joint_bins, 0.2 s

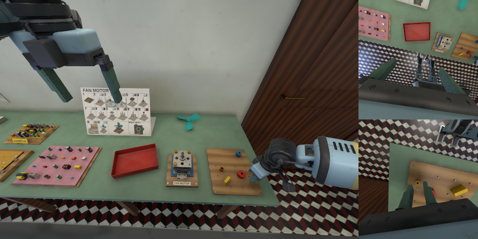R joints 102 65 -114 116 -105 66 30, 379 -330 52, -1 0 -100, -42 91 0, 26. L joints 130 44 -73 108 118 -115 72, 377 212 464, 0 0 -100, 0 -100 0, 110. Torso joints 479. Base. Head 2 42. Camera 146 3 607, 74 3 -67, 3 -100 0

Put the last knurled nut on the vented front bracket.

122 124 126 123 122 123 128 60 128 128 128 128 128 128 128 255 128 128 128 128 128 128
